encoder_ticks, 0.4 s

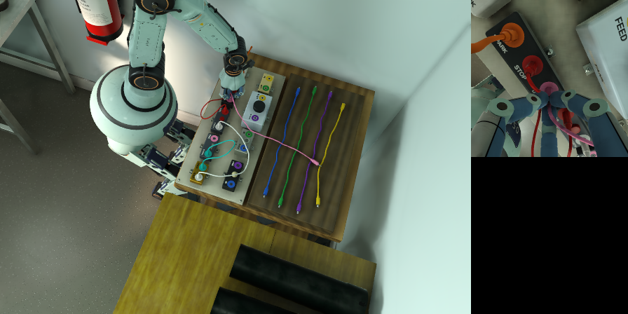R joints -20 -7 142 -6 34 85, 239 93 859, 0 1 -100, 49 -87 0, 4, tips 0 -10 147, 8 4 146, -9 5 146. Torso joints 158. Base. Camera 436 -778 2196, -7 43 -90, 95 31 8
1818,1974,3659,1976,2438,3020,4,0,-10,147,8,4,146,-9,5,146,158,0,0,2048

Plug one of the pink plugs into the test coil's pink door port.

1817,1971,3658,1974,2443,3023,19,0,-18,146,16,9,147,-16,9,147,158,0,0,2048
